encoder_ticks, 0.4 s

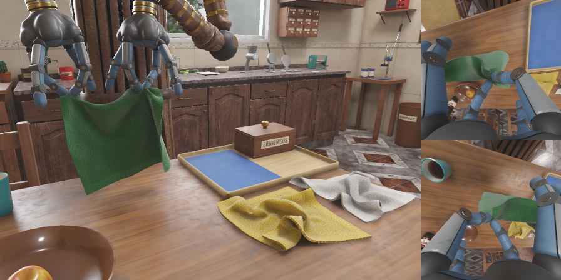R joints 89 64 -126 138 46 -78 0, 395 -259 288, 10 15 -98, 53 83 18, 2, tips 0 -12 174, 115 0 177, 0 10 173, -116 0 177. L joints 43 16 -98 124 17 -110 7, 397 -86 289, 9 -15 -98, -53 83 -18, 6, tips 0 15 175, 115 0 177, -3 -11 174, -116 0 177. Torso joints 608. Base. Camera 1167 -307 389, -83 47 -30, 49 87 0
3065,2771,618,3614,2577,1157,2047,2,0,-12,174,115,0,177,0,10,173,-116,0,177,2542,2233,930,3457,2244,798,2128,6,0,15,175,115,0,177,-3,-11,174,-116,0,177,608,0,0,2048

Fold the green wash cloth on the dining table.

3065,2771,618,3614,2577,1157,2047,0,0,-9,173,116,0,177,0,3,169,-116,0,177,2542,2233,930,3457,2244,798,2128,0,0,9,172,115,0,177,0,-3,169,-115,0,177,608,0,0,2048
